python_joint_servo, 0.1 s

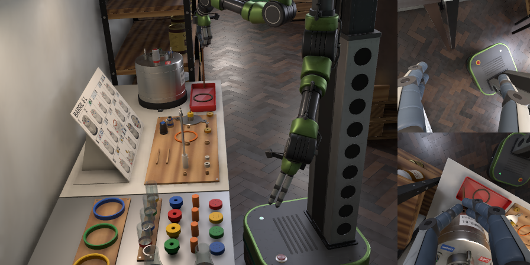R joints 51 -10 111 -13 -62 -160, 303 -533 226, 0 0 -100, -36 93 0, 1, tips 0 -10 145, 12 6 146, -12 11 147. L joints 58 -5 64 15 -107 -8, 240 339 12, 21 -27 -94, -52 -84 12, 126, tips 0 75 145, 12 -74 147, -12 -74 147. Torso joints 817. Base. Camera 670 1498 868, -14 -87 -47, -98 19 -6
right.servo_j([0.899, -0.179, 1.937, -0.219, -1.090, -2.801])
right.gripper.move(0.001)
right.move_thumb(0.000, -0.010, 0.145)
right.move_index(0.012, 0.006, 0.146)
right.move_middle(-0.012, 0.011, 0.147)
left.servo_j([1.012, -0.081, 1.110, 0.262, -1.866, -0.136])
left.gripper.move(0.126)
left.move_thumb(0.000, 0.075, 0.145)
left.move_index(0.012, -0.074, 0.147)
left.move_middle(-0.012, -0.074, 0.147)
torso.move(0.817)
base.move(0.000, 0.000, 0.000)

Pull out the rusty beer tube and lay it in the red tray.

right.servo_j([0.816, -0.238, 1.962, -0.325, -1.026, -2.727])
right.gripper.move(0.000)
right.move_thumb(0.000, -0.008, 0.145)
right.move_middle(-0.012, 0.006, 0.146)
left.servo_j([1.012, -0.081, 1.109, 0.262, -1.866, -0.137])
